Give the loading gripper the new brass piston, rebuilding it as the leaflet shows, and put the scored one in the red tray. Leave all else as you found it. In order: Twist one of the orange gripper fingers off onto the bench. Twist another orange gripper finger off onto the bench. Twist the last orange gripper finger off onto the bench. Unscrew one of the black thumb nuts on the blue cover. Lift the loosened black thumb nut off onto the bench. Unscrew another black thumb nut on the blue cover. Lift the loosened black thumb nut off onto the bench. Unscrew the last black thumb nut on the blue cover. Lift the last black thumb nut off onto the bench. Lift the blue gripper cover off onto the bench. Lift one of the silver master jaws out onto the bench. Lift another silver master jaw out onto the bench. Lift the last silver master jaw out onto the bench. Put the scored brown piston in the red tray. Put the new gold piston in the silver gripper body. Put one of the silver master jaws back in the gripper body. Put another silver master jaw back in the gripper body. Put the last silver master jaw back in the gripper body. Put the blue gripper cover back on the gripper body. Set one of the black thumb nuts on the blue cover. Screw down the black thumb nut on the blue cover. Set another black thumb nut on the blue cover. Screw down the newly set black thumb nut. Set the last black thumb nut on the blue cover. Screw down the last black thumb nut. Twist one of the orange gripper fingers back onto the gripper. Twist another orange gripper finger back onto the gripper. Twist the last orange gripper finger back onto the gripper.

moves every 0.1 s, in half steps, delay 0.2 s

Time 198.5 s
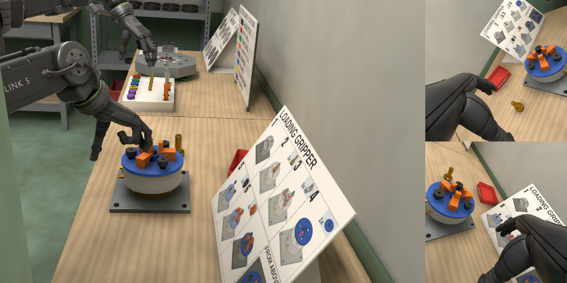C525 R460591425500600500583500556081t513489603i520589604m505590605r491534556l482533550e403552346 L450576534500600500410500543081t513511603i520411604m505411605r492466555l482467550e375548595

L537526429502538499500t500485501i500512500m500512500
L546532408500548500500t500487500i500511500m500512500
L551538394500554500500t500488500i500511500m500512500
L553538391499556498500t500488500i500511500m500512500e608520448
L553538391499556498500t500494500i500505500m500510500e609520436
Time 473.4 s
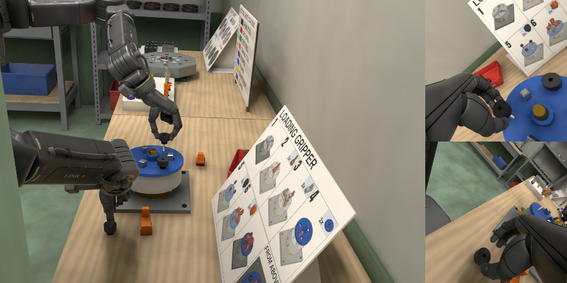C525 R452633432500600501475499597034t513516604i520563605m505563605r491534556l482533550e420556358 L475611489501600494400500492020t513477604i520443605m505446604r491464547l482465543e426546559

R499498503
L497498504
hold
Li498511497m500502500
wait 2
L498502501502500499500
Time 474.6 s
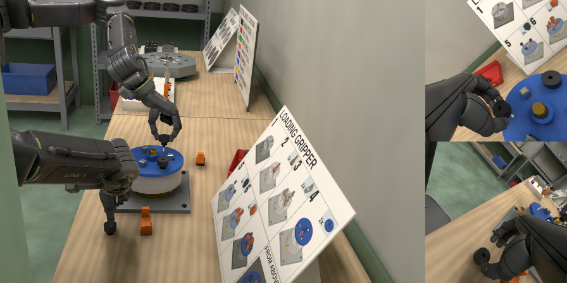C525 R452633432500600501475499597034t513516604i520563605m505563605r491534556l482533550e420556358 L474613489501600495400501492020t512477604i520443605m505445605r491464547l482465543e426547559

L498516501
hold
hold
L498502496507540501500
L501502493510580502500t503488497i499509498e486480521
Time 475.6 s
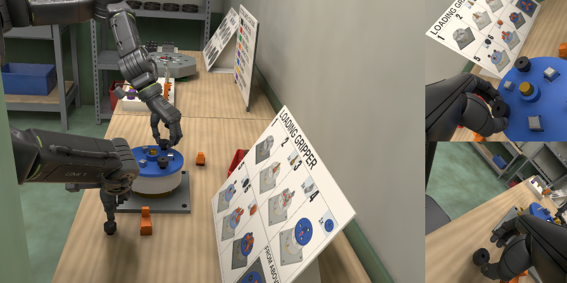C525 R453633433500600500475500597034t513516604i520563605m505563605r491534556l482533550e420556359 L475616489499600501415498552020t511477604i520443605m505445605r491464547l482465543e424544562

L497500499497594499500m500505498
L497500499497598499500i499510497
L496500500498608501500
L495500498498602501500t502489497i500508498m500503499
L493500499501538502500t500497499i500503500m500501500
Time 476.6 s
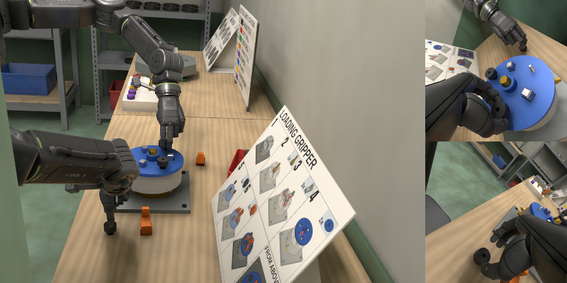C525 R452633433500600501475500597034t513516604i520563605m505563605r491534556l482533550e420556358 L475616488498600505461494592025t512480604i519441606m505443605r491464547l482465543e424546562

L500496500505388504500t500502500
L503496501505382504500i500499500
L501496502503378505500e526502455
L501496502504376507500i500501500m500499500r500502502l500500502
L500496500502374508500t500495500i501506500m500504500r500503508l501502507e533494433
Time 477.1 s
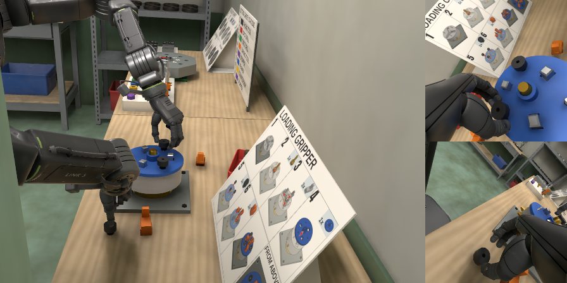C525 R452633433500600501475500597034t513516604i520563605m505563605r491534556l482533550e420556359 L475616489489599503406488531030t513482604i519439606m505441605r491464547l482465543e426541558

L499496503500374509500e532488427
L497498504501416506500
L498498501502500504500t501496499i500501499m500501499
L497498499501582502500t502491498i499503499m500503498r500499499l500500499e486494530
L497498499501630502500t502485496i499505498m500506497r500500497l500500498
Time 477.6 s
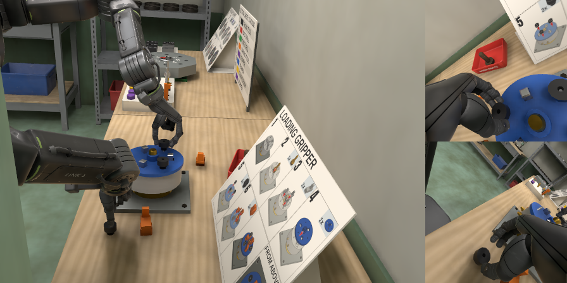C525 R452633432500600501475499597034t513516604i520563605m505563605r491534556l482533550e420556359 L475616488484599494409483462024t512480605i520444606m505443606r491467555l482467549e431539547

L496498500498646501500t501486496l501500498
L496498500498646501500t499485496i499507498m500507498r500500498l501500498e480504540
L497498499498644501500t499486496r500500498l501499498
L497498499497642499500i499508498r500500498l500500498
L497498499497642499500t498487496r500500498l500500498
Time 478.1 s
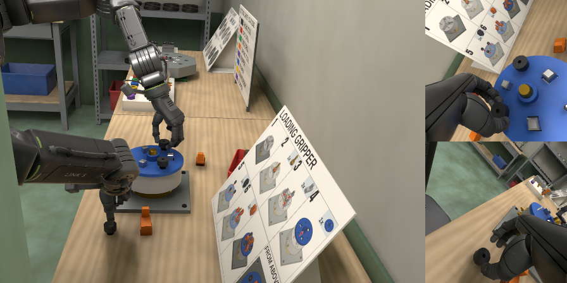C525 R452633433500600501475499597034t513516604i520563605m505563605r491534556l482533550e420556359 L475616488485598512422481559022t514478604i520443605m505443605r491466552l483467547e427539556

L496498502496646502500
L496498502496648502500r500499498l500499498
L495498503496650502500e529546444
L496498502496636502500
L496498502498592501500
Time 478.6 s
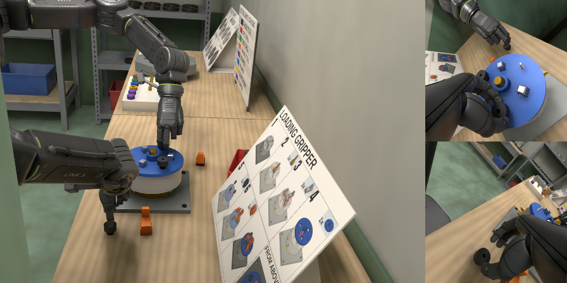C525 R452633432500600501475499597034t513516604i520563605m505563605r491534556l482533550e420556359 L475616488501598519505481598022t514478604i520444605m506443605r492466549l482466544e428549556

Lt497487497r500499499l500499499
L498498501
hold
hold
L500498500500452500500t498491498i500505499m500505499e494488519
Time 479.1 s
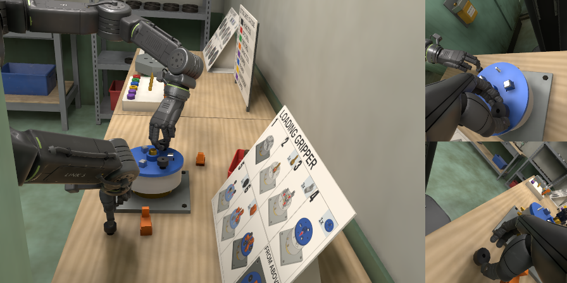C525 R452633433500600501475499597034t513516604i520563605m505563605r491534556l482533550e420556359 L474616488510598515552482583022t513478604i520444605m506443605r492465548l482465543e431553548

L502498499500402500500t500498500i500501500m500501500
L503498501500364500500t500501500i500499500m500499500e476460553
L503498501497354499500t500501500i499498500m500499500
L501498502497354499500t501502500i499498500m500498500e483430524
L499498503497358499500t501502500i499498500m500498500
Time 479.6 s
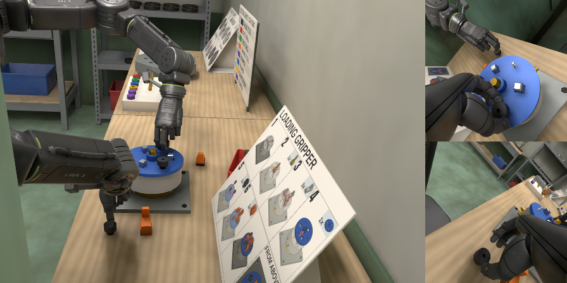C525 R452633432500600501475499597034t513516604i520563605m505563605r491534556l482533550e420556359 L475616488500598520501480598025t513479605i520442605m506442605r492465548l482465543e429550553

L496496502497362499500e496442493
L498496501497362499500
L499498503498358496500t500501500r500500502l500500501
L502498504501352497500t499498500i501501500m500501500r500501508l500502505
L499498503501350497500t499495500i501505500m500505500l501502507
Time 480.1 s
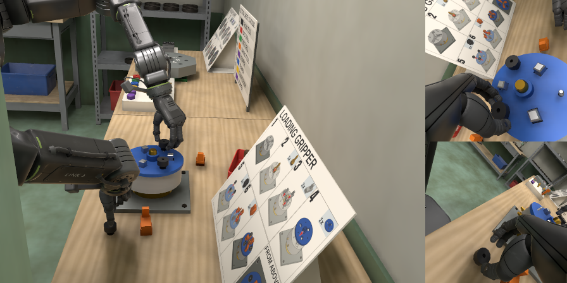C525 R452633432500600501475499597034t513516604i520563605m505563605r491534556l482533550e420556359 L475616488483598510415481549029t514481605i519440605m506440605r492465548l482465543e427536555

L499498503501352497500e528504433
L496498502501422497500t500496499i500501499m499501499e517494455
L497498499502518499500t502491498i499501499m499502499r500500499l500500499
L497500499503598501500t504485496i499504499m499504498r500500497l500500498e485494535
L497500499500636500500t504485496i499505499m500506498
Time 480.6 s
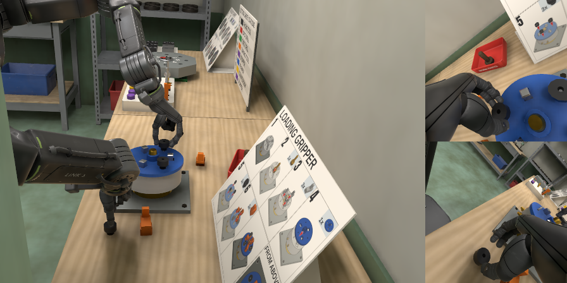C525 R452633432500600501475499597034t513516604i520563605m505563605r491534556l482533550e420556359 L475616488484598493408482464024t511480605i520443605m505443605r492466556l482467550e431536546

L497498499500644500500t502485496i499507499m500507498l501500498e478500548
L497498499498646501500t499486496r500500498l501499498
L497498499498642501500r500500498
L497498499498638501500r500500498l500500498
L497498499497638499500t498486496i499507498r500500498l500500498
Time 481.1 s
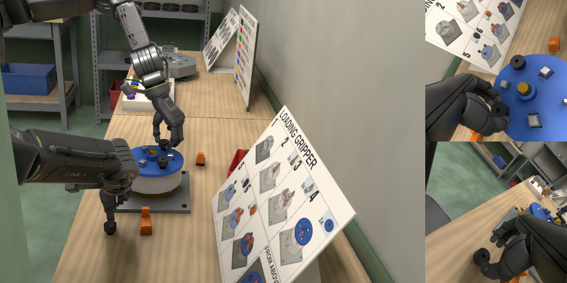C525 R452633433500600501475499597034t513516604i520563605m505563605r491534556l482533550e420556359 L475616488485598512420481556021t514477604i520443605m505444605r492466552l483467547e427535554

L496498500496642502500
L496500500497646504500r500500498l500500498e522568464
L494500501497650504500e528546442
L496498500496606502500t498493498i499504499m500504499
L497498499496512502500t500499500i500501500m500501500r500500501l500500501
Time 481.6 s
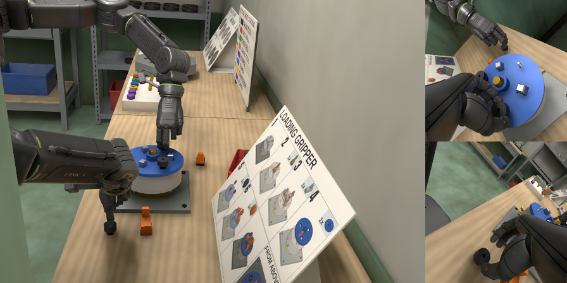C525 R452633433500600501475500597034t513516604i520563605m505563605r491534556l482533550e420556359 L475616488504598519520481596021t514477604i520443605m505443605r492466549l482467544e429550552

Re501504502 L500498500498422501500t500501500i500499500m500499500e487476527
L501498502500370500500t500501500i500498500m500498500
L501498502500358500500t500502500i500498500m500498500e483432527
L498498501497360499500i500498500m500498500
L498498501497366499500
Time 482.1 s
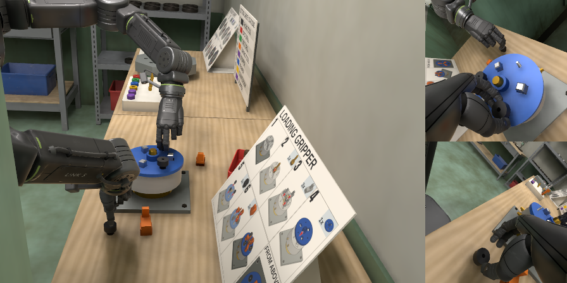C525 R452633433500600501475500597034t513516604i520563605m505563605r491534556l482533550e420556358 L475616488497598519481481596026t514479605i520440605m505442605r492466550l482467545e428544555

L496498500497368499500t500502500r500500501e499458489
L498496501497366499500i500501500r500500502l500500501
L499498503499360498500t499501500i500501500l500501502
L502498504500356496500t499497500i500502500m501502500r500500505l500501505
L500498504501352497500t499495500i500505500m501505500
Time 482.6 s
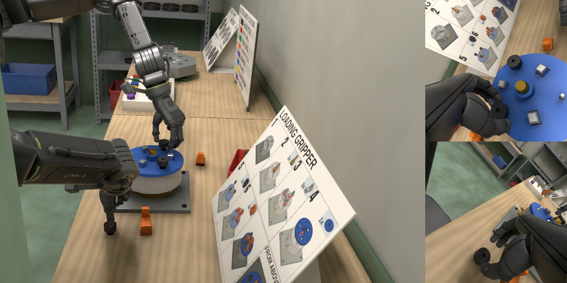C525 R452633433500600501475499597034t513516604i520563605m505563605r491534556l482533550e420556359 L474616488482598507408481535029t514482605i520440605m505440605r492466552l482467546e427534553

L499498503501362497500t499498500i500501500m501501500
L498498501502438499500t500494498i499502499m500502499r499500500e512504471
L497500499502534499500t502488497i499503499m500503498r500500497l501499498
L497500499501610502500t502487497i499505499m499505498e480494544
L498498501500640500500t502487497
